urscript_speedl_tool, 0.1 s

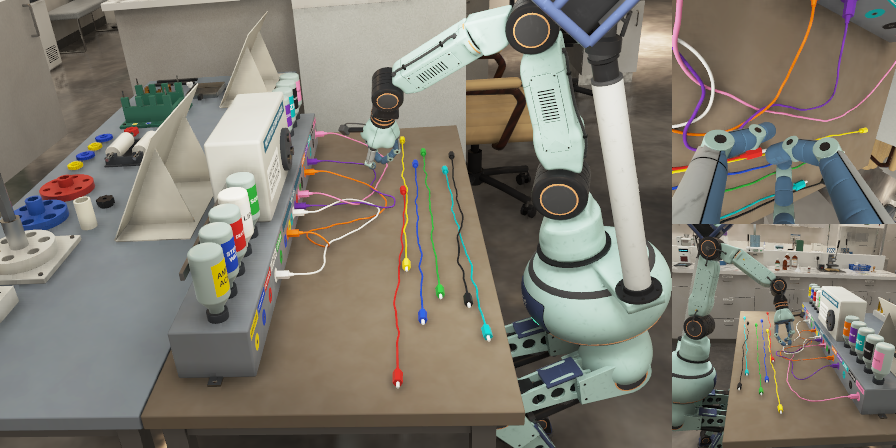R 43 671 1596, -13 87 48, 48 -37 80, 17, tips 0 -19 146, -10 -6 127, -17 9 147. Base. Camera 767, -4 47 88, 100 9 0

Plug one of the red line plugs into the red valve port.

speedl(in_tool([-0.039, -0.007, -0.012, -0.14, 0.14, 0.65]), a=5)
rq_move(225)
set_thumb([0.000, 0.000, 0.000])
set_index([0.000, 0.000, 0.000])
set_middle([0.000, 0.000, 0.000])
set_base([0.000, 0.000, 0.00])
